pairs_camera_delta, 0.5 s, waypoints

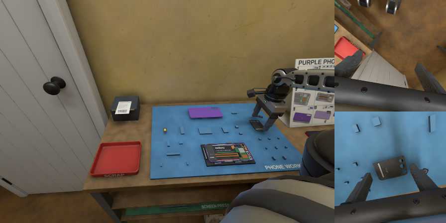R 409 42 627, 0 77 64, -2 -64 77, 79. L -272 106 141, 0 77 64, -82 37 -44, 110. Base. Head -35 39. Camera 477, 0 -77 -64

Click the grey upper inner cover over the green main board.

R: position x=+0 y=+13 z=+13 rotation rx=+0.1 ry=-1.9 rz=-1.6 | head pan=+0.1 tilt=+0.0
